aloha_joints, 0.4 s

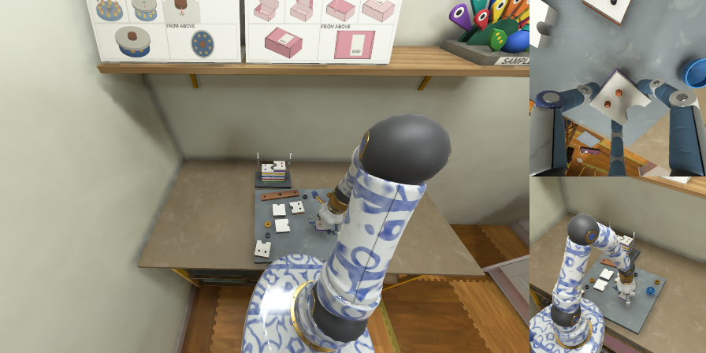R joints 8 20 -12 139 24 20 41, 364 -87 84, 8 5 -100, 13 -99 -3, 62, tips 0 -36 145, 35 18 146, -36 19 146. Torso joints 574. Base. Camera 18 152 776, 66 1 -75, 1 -100 0
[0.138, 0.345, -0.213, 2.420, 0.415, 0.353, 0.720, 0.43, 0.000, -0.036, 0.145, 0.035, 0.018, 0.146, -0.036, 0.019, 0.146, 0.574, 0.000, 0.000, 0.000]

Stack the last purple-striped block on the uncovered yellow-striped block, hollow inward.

[0.101, 0.336, -0.232, 2.403, 0.395, 0.378, 0.760, 0.33, 0.000, -0.034, 0.145, 0.026, 0.016, 0.145, -0.027, 0.017, 0.144, 0.575, 0.000, 0.000, 0.000]
